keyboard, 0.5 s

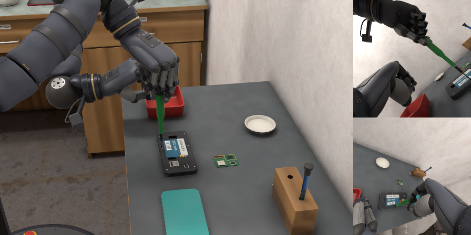R -36 467 778, -1 100 -7, 90 -2 -43, 3, tips 17 34 124, 16 59 125, 6 45 63, -10 43 56, -22 42 50. L -34 527 894, 85 49 19, -51 86 6, 0, tips 21 -44 80, 18 -48 125, 6 -43 74, -10 -40 67, -22 -39 60. Base. Camera 1489, 0 56 83, 100 1 0

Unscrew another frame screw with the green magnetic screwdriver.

R> r2 x3 thumb -1 0 0
